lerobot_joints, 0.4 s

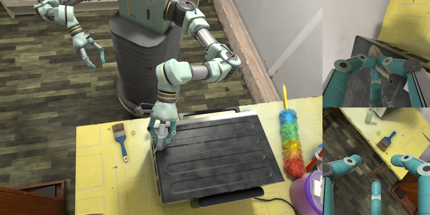R joints 66 44 -53 132 -125 80 -95, 440 -40 264, 29 71 -64, 91 -42 -5, 55, tips 0 -36 147, 31 18 147, -31 18 147. L joints 99 55 -77 92 -156 100 -96, 659 427 382, 70 28 -66, 1 -92 -38, 2, tips 0 9 144, 7 -4 143, -8 -5 144. Torso joints 251. Camera 867 501 1068, -43 -18 -89, -49 87 6
{"right_j1.pos": 65.6, "right_j2.pos": 43.6, "right_j3.pos": -52.9, "right_j4.pos": 131.5, "right_j5.pos": -125.1, "right_j6.pos": 79.7, "right_j7.pos": -95.1, "right_grip.pos": 39, "right_thumb_x.pos": 0.0, "right_thumb_y.pos": -35.9, "right_thumb_z.pos": 146.9, "right_index_x.pos": 30.8, "right_index_y.pos": 17.8, "right_index_z.pos": 146.7, "right_middle_x.pos": -30.8, "right_middle_y.pos": 17.8, "right_middle_z.pos": 146.7, "left_j1.pos": 99.3, "left_j2.pos": 55.2, "left_j3.pos": -76.7, "left_j4.pos": 92.0, "left_j5.pos": -155.8, "left_j6.pos": 100.2, "left_j7.pos": -96.2, "left_grip.pos": 1, "left_thumb_x.pos": 0.0, "left_thumb_y.pos": 9.1, "left_thumb_z.pos": 143.8, "left_index_x.pos": 7.1, "left_index_y.pos": -4.3, "left_index_z.pos": 143.1, "left_middle_x.pos": -7.7, "left_middle_y.pos": -5.0, "left_middle_z.pos": 143.5, "t1.pos": 250.9}

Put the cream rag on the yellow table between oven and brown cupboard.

{"right_j1.pos": 65.5, "right_j2.pos": 43.6, "right_j3.pos": -53.0, "right_j4.pos": 131.6, "right_j5.pos": -125.2, "right_j6.pos": 79.5, "right_j7.pos": -95.1, "right_grip.pos": 39, "right_thumb_x.pos": 0.0, "right_thumb_y.pos": -35.9, "right_thumb_z.pos": 146.9, "right_index_x.pos": 30.8, "right_index_y.pos": 17.7, "right_index_z.pos": 146.9, "right_middle_x.pos": -30.8, "right_middle_y.pos": 17.7, "right_middle_z.pos": 146.9, "left_j1.pos": 99.6, "left_j2.pos": 54.9, "left_j3.pos": -77.2, "left_j4.pos": 91.8, "left_j5.pos": -155.6, "left_j6.pos": 100.0, "left_j7.pos": -96.0, "left_grip.pos": 10, "left_thumb_x.pos": 0.0, "left_thumb_y.pos": -9.0, "left_thumb_z.pos": 132.4, "left_index_x.pos": -15.9, "left_index_y.pos": 9.0, "left_index_z.pos": 124.6, "left_middle_x.pos": 15.7, "left_middle_y.pos": 9.2, "left_middle_z.pos": 125.0, "t1.pos": 251.8}
